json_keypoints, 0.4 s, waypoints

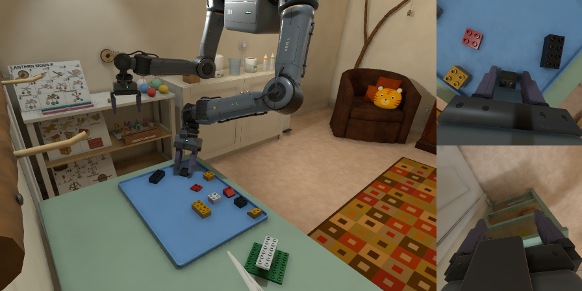R 497 -247 943, 5 5 -100, -100 2 -5, 94. L 373 127 815, 31 27 -91, 66 -75 0, 47. Base. Camera 670 964 1357, -42 -79 -45, -89 45 2
{"right": {"points": [490.7, -253.1, 1062.3, 553.7, -248.4, 945.5, 439.9, -246.1, 939.8]}, "left": {"points": [336.2, 94.1, 924.3, 395.2, 102.0, 814.9, 351.1, 151.8, 814.9]}, "base": [0.0, 0.0, 0.000]}

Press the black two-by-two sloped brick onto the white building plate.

{"right": {"points": [490.6, -253.3, 1062.3, 553.5, -248.5, 945.4, 439.7, -246.3, 939.7]}, "left": {"points": [336.3, 94.0, 915.1, 395.3, 101.6, 805.7, 351.2, 151.5, 805.6]}, "base": [0.0, -0.1, 0.000]}
